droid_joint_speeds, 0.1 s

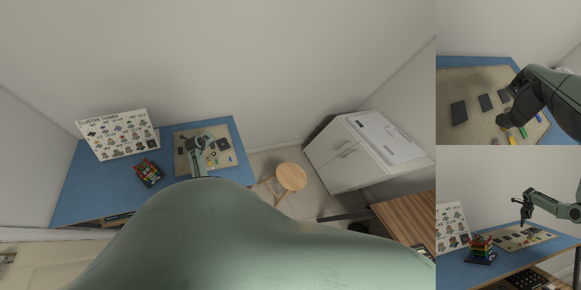R joints -4 6 97 -27 -72 57, 629 -33 112, 15 8 -98, 65 -76 4, 51, tips 19 8 148, 19 104 150, 8 52 90, -13 49 79. Torso joints 826. Base. Camera 97 -14 941, 52 -11 -85, -20 -98 0

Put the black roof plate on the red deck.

[0.37, 0.19, -0.45, -0.07, 0.10, 0.49, 0.56, 0.000, 0.000, 0.000, 0.000, 0.000, 0.000, 0.000, 0.000, 0.000, 0.000, 0.000, 0.000, 0.000, 0.000, 0.000, 0.00]
